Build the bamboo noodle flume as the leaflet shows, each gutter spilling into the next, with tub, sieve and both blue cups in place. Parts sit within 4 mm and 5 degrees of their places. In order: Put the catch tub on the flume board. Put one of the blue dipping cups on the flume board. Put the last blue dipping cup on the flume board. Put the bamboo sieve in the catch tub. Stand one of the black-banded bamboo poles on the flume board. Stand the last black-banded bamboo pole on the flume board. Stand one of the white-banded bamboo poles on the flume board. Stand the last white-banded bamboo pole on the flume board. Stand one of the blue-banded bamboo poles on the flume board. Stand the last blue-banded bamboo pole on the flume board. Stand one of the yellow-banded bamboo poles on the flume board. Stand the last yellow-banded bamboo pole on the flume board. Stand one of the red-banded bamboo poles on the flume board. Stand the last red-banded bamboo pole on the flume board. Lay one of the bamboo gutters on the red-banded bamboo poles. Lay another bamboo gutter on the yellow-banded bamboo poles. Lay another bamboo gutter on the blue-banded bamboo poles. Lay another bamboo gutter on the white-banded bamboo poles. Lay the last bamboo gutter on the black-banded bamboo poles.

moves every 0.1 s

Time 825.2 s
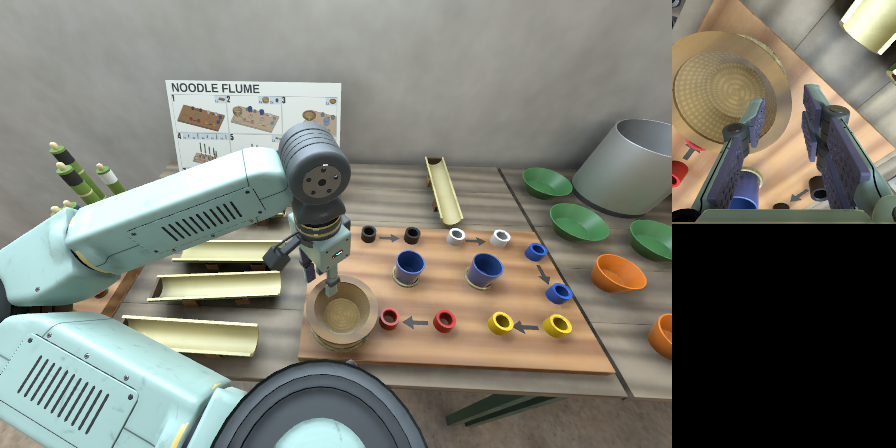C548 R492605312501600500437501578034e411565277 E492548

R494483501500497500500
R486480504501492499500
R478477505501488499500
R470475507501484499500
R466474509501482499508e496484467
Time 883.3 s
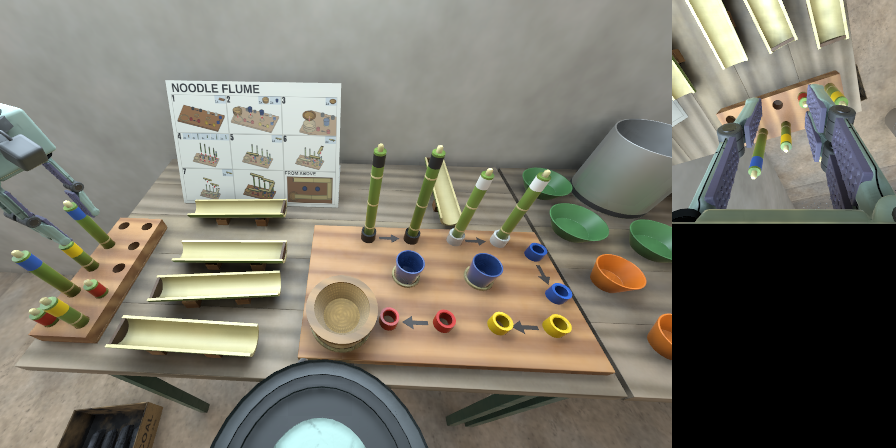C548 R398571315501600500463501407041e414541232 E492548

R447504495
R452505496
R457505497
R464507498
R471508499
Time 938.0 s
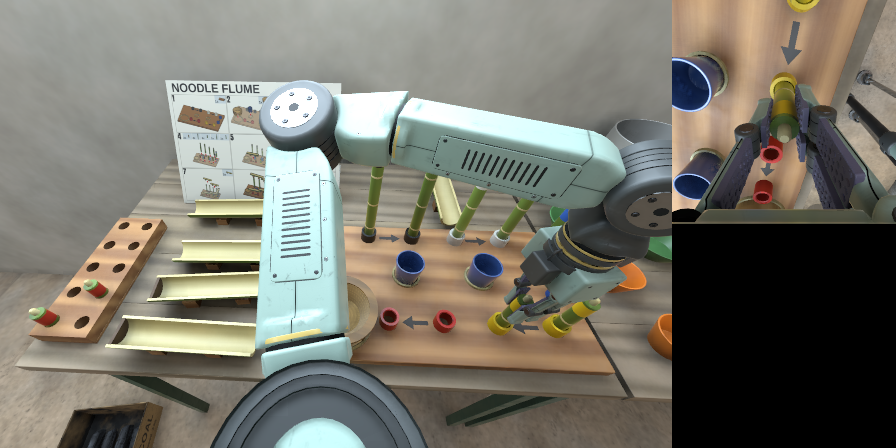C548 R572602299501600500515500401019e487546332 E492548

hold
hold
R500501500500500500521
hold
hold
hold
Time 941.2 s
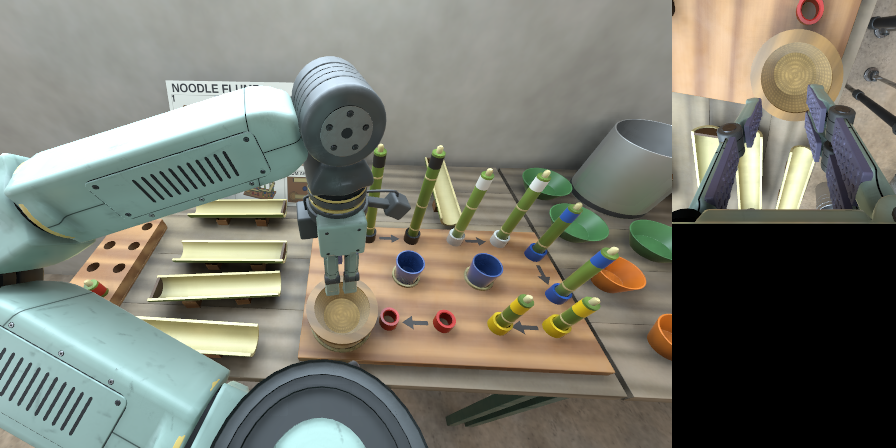C548 R499587306502600500515500401040e415549277 E492548

R440503505e482500425
R440502505500500502500e490493426
R440501505e496494433
R440502505500500501500e500499442
R441502504e504498450
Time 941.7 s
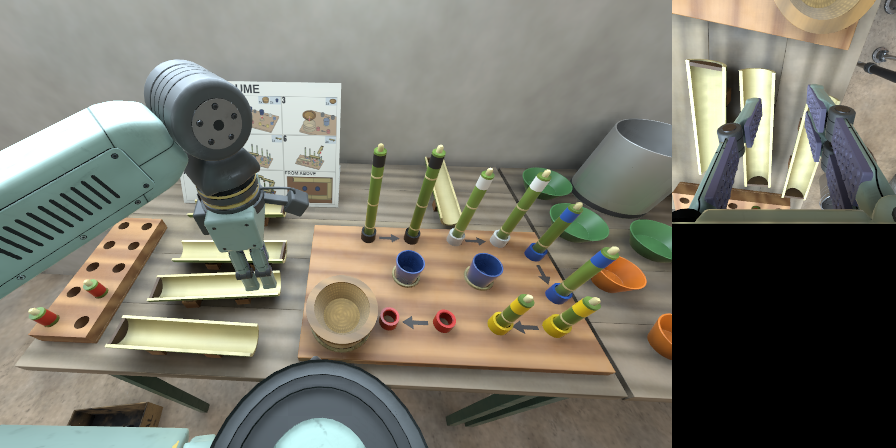C548 R465588308501600500515500401040e410549242 E492548

R440501504e505499458
R440501504e507495464
R441501504e506499474
R440502504e507496478
R440502504e506495484
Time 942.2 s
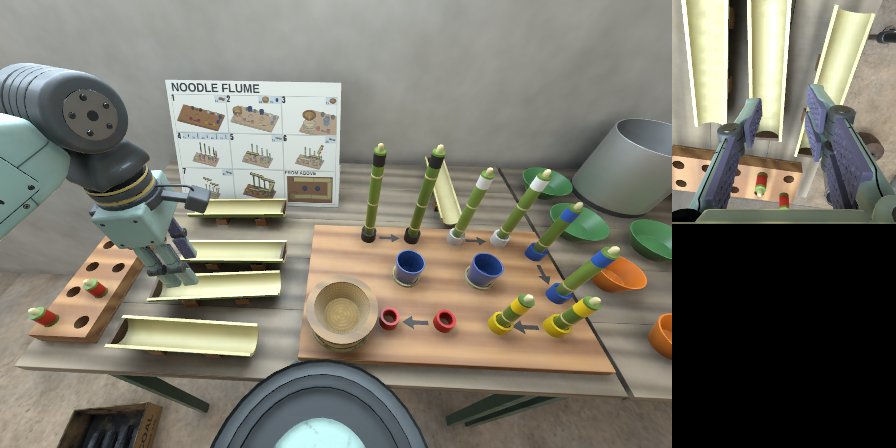C548 R435589309501600500515500401040e413549225 E492548

R441502505e503498491
R439503505e499505497
R440506504
R440507504
R443509505e498500506
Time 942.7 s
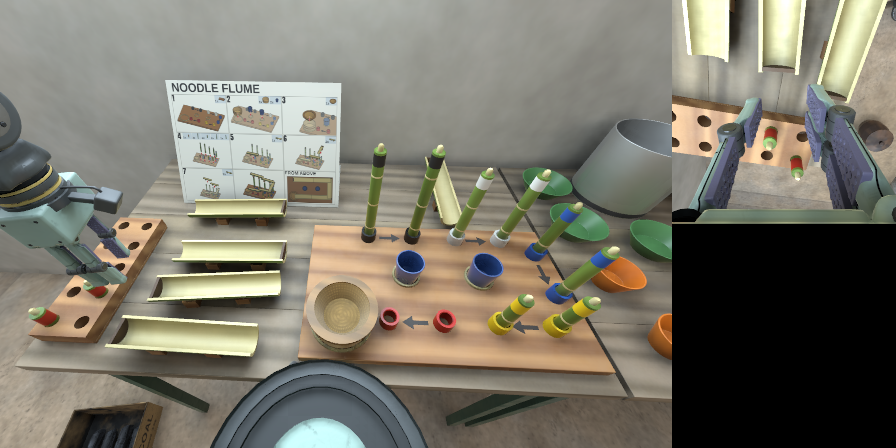C548 R404591310501600500515500401040e413551223 E492548

R443511505e500493508
R450513505e499496509
R460515504e496505510
R474514504
R485511503
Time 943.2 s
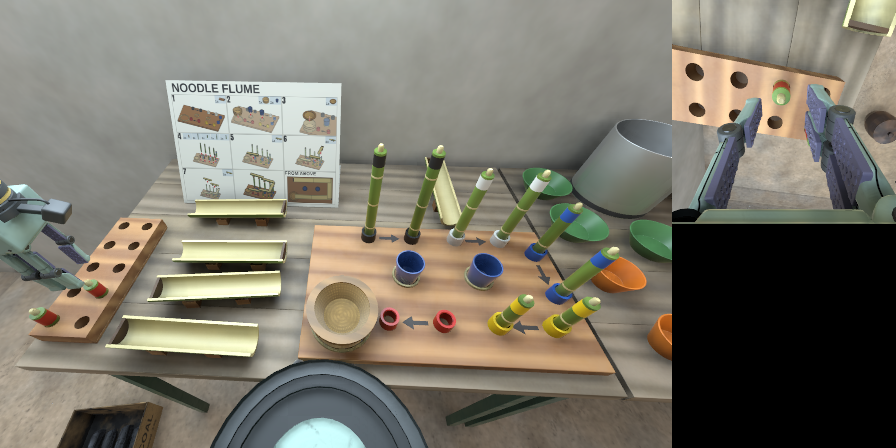C548 R384598312501600500515500401040e411552227 E492548

R494506502
hold
hold
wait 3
R500500501
hold
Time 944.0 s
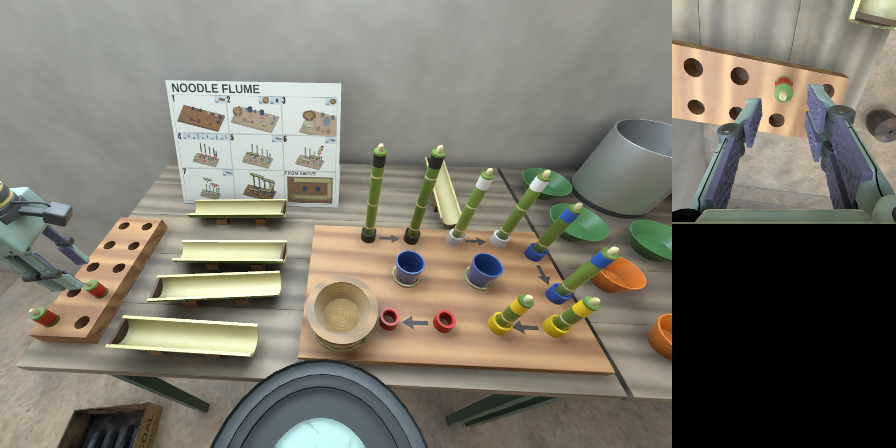C548 R383599312500600500515500401040e411553228 E492548

hold
hold
R501505500
R501510500
R500517500
R499522500
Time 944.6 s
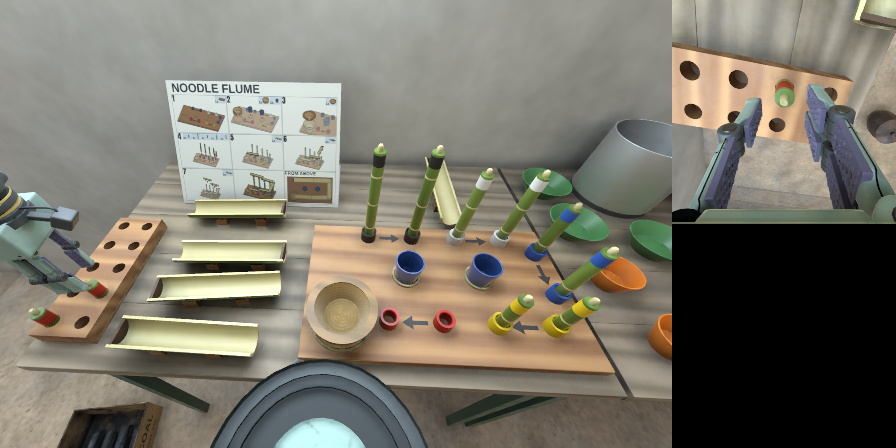C548 R383603312500600500515500401040e410555227 E492548

R499524500
R500522500
R500517500
R500513499
R500509500
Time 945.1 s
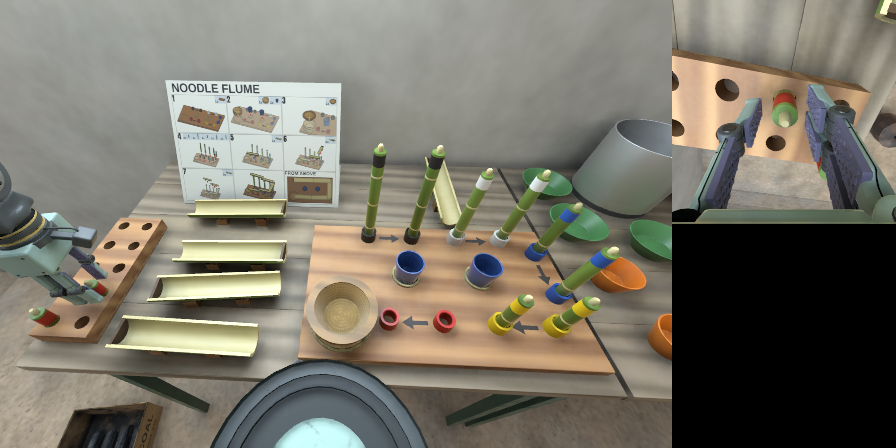C548 R383613312500600500515500401040e410559226 E492548

R500506500
hold
R500501500
R500500500500500500460
hold
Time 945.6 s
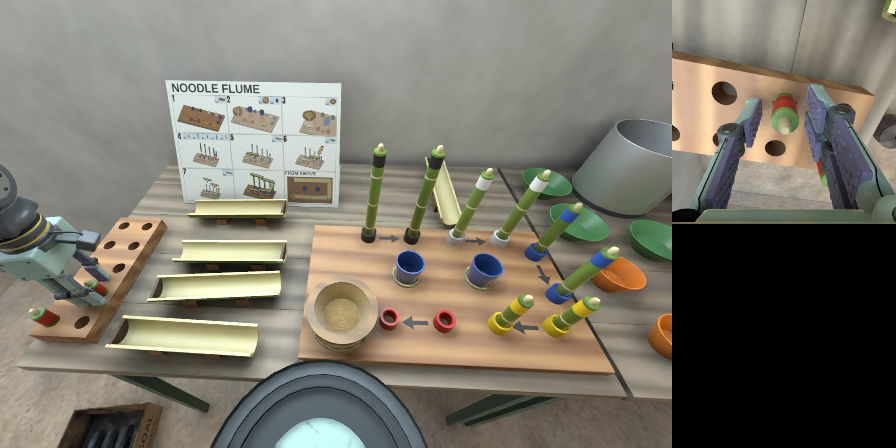C548 R383614312500600500515500401040e409560226 E492548

hold
hold
hold
hold
hold
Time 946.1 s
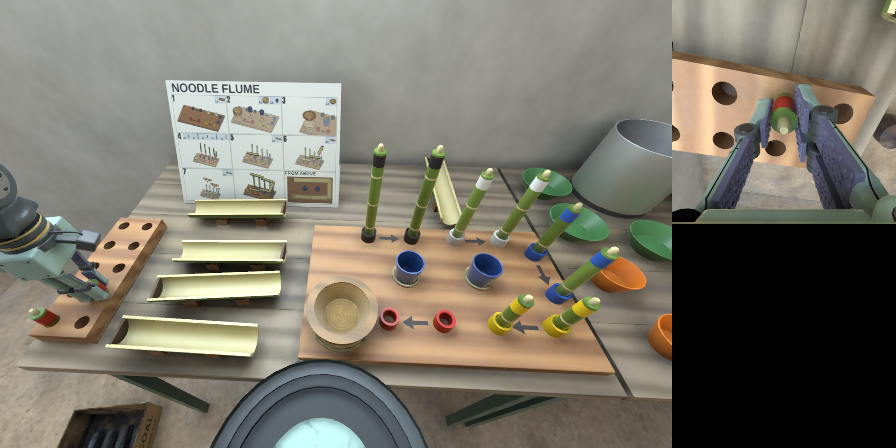C548 R383614312500600500515500401020e409560226 E492548

hold
hold
hold
R500495500
R500489500
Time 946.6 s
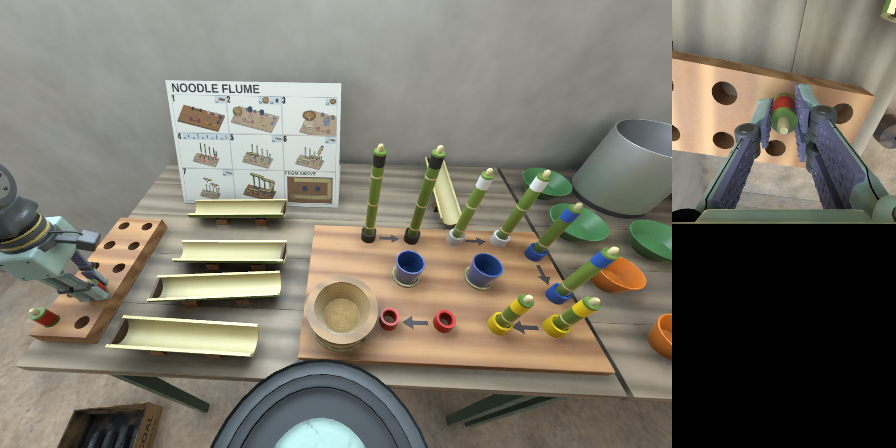C548 R383614312500600500515500401019e410560226 E492548

R500479500
R501473500
R507473500
R516477499
R530480498
